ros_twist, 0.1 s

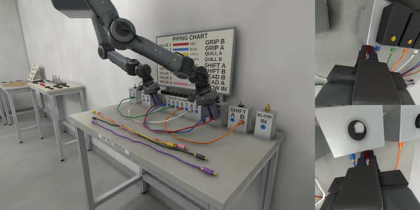R 601 -331 57, 36 -9 -93, 55 -78 30, 14. L 387 -25 58, 35 -8 -93, 55 -79 27, 14. Base. Camera 215 -1103 344, 15 95 -26, 99 -16 -3

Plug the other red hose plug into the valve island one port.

right_twist: {linear: {x: 0.028, y: 0.016, z: -0.001}, angular: {x: 0.00, y: 0.00, z: 0.00}}
right_gripper: {position: 0.000}
left_twist: {linear: {x: 0.031, y: 0.025, z: -0.008}, angular: {x: 0.00, y: 0.00, z: 0.00}}
left_gripper: {position: 0.000}
cmd_vel: {linear: {x: 0.000, y: 0.000}, angular: {z: 0.00}}
